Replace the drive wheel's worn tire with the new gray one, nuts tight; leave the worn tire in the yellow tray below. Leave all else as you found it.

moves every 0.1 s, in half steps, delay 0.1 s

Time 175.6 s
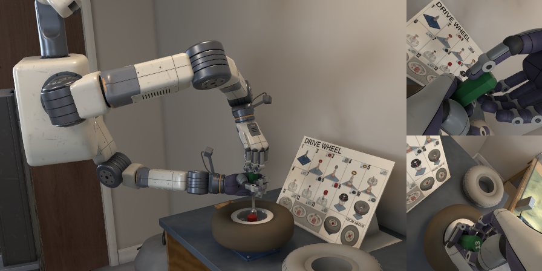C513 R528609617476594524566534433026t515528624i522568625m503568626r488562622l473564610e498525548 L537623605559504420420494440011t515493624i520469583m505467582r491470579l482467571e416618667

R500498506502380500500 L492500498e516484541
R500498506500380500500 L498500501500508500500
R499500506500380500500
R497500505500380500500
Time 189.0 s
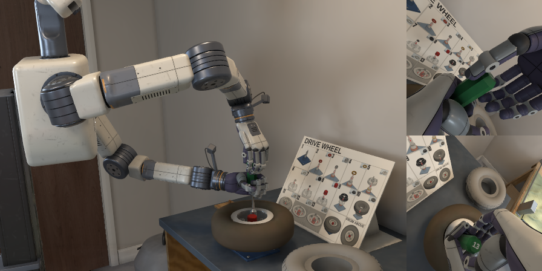C513 R528609617486594532538534414040t515519624i521574626m504574626r488575622l472576609e498526551 L535623604546503412412495453011t515493624i520469583m505467582r491470579l482467571e418616672

R496500499500586500500
R498500500500542500500
hold
hold
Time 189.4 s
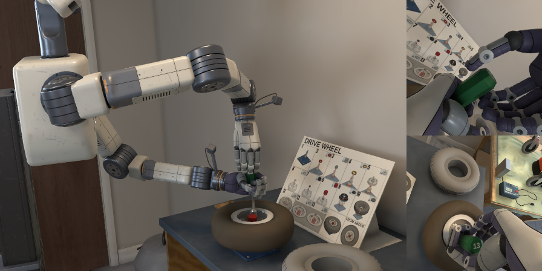C513 R528609617499594534503534406040t515519624i521574626m504574626r488575622l472576609e498528553 L535623604546504412412495453011t515493624i520469583m505467582r491470579l482467571e418616672

hold
R500500500500496500500t500504501i500494500m500494500r500494500l500495500
R502500500500490500500
R502500500500472500500t500505500i500494500m500494500r500494500l500495500e499490498
R502500500500450500500t500506500i500495500m500495500r500495500l500495500
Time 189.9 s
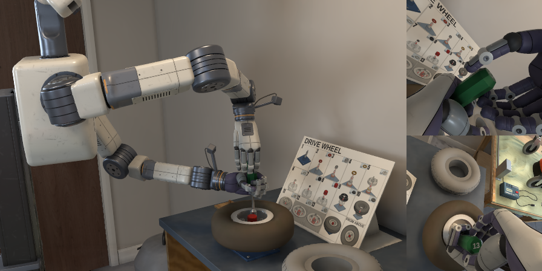C513 R528609617497594534508534406031t515523625i521569626m504569626r488570622l472572609e498527553 L535623604546503412412495453011t515493624i520469583m505467582r491470579l482467571e418616672

R504500501500420500500t500502499i500498499m500499499r500493500l500493500
R506500501500396500500t501516496i500491497m500496498e502490476
R505500503500384500500t502529490i500485495m501493497
R503500505500380500500t503536485i499480493m501490496
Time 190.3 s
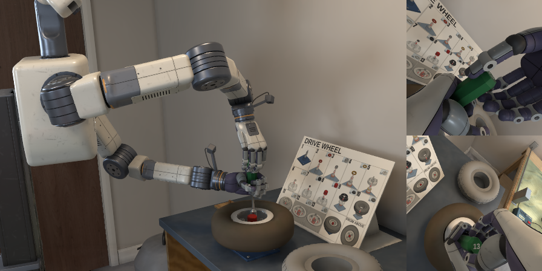C513 R528609617479594527558534426026t516526624i521567625m504567625r488563622l472565609e498525548 L535623604546503412412495453011t515493624i520469583m505467582r491470579l482467571e418616672

R502500507500380500500t503536485i499479493m501488496e502500461
R500500506500380500500t502534485m501487495
R498500508500380500500t502531487i499480493e503510466
R497500505501380502500t501527490i499483495m500488496e503514466
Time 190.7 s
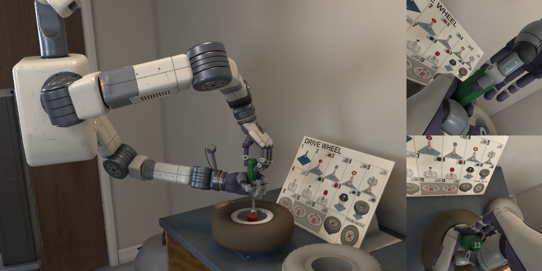C513 R528609617466594502594534494024t516528624i522567625m504569625r488562622l472564609e499526541 L535623604546504412412495453011t515493624i520469583m505467582r491470579l482467571e418616672

R497500505501380502500t501522492i499485496m500490497
R495500505500380502500t501519494i499487497
R495500503500382502500t500517495m501491497e503532486
R493502502500384502500t500513496i499489497m501492497
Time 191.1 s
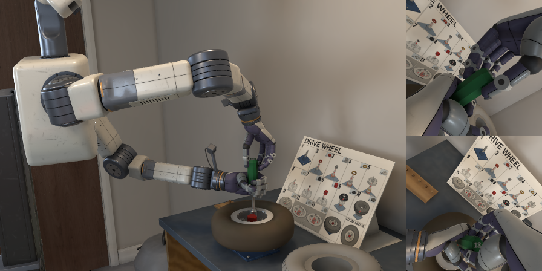C513 R528609618476594476568534565025t516528624i522568626m503568626r488562622l472564609e499531537 L535623604546504412412495453011t515493624i520469583m505467582r491470579l482467571e418616672

R494500500500382500500t500513496i499490497
R492500498500380500500e504540509
R495500497500378502500t501519495i499488497e501532519
R494500499500380502500t502527490i499484495m501490496
